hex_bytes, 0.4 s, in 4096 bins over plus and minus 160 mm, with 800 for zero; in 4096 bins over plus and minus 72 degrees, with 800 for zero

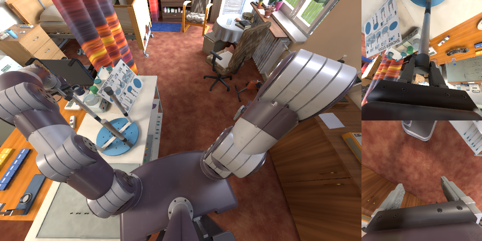R 331 542 299, 0 100 -1, -74 1 67, 94. L -631 498 471, -35 84 41, -76 0 -65, 36. Base. Camera 934, 0 87 50, 100 0 0

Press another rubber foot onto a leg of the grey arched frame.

7FF7F980180080080000084380485F8007F1800ABC800800800
